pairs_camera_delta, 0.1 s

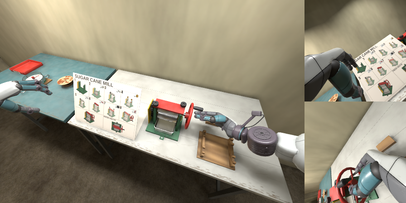R 235 68 614, -94 -19 29, 32 -13 94, 29, tips 21 24 153, 22 93 154, 9 54 93. L -501 -4 538, 29 24 93, -45 89 -9, 71, tips 21 -12 153, 34 -104 155, 9 -104 154. Base. Head 0 48. Camera 658, 0 -67 -74

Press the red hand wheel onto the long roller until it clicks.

R: position x=+5 y=-19 z=+1 rotation rx=+7.1 ry=+4.6 rz=-5.5 grip=+1 thumb thumb_x=+0 thumb_y=+0 thumb_z=+0 index index_x=+0 index_y=+0 index_z=+0 middle middle_x=+0 middle_y=+0 middle_z=+0 | L: position x=+0 y=+0 z=+0 grip=+1 thumb thumb_x=+0 thumb_y=+1 thumb_z=+0 index index_x=+0 index_y=+0 index_z=+0 middle middle_x=+0 middle_y=+0 middle_z=+0 | base forward=+0 left=+0 turn_left=+0.0
